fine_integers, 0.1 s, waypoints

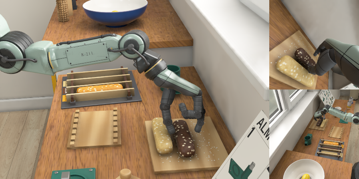R 729 -330 858, -7 -37 -93, 98 -20 0, 32, tips 19 21 148, 19 92 150, 8 53 89, -14 48 80. Camera 384 -1215 1433, 21 88 -44, 97 -25 -4
72940,-33004,85847,22165,18168,-4291,3227,1930,2081,14844,1943,9164,14953,823,5273,8926,-1358,4849,7984

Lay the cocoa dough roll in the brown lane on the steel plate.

72858,-33007,84336,22085,18328,-4346,3235,1942,2056,14845,1943,9068,14951,815,5236,8783,-1363,4893,7825
